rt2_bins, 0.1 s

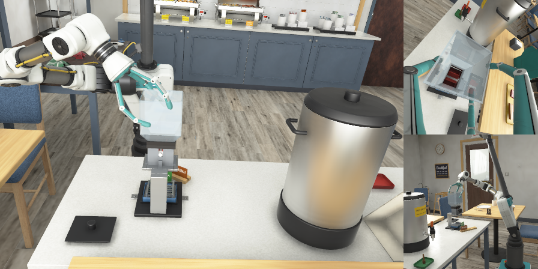R 621 33 331, 20 68 -71, 98 -20 9, 106, tips 0 -82 198, 40 26 199, -42 26 200. Base. Camera 1494 -2 700, -88 17 -45, 15 99 8

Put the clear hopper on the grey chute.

0 128 128 126 128 128 128 122 128 128 128 128 128 128 128 128 128 128 128 128
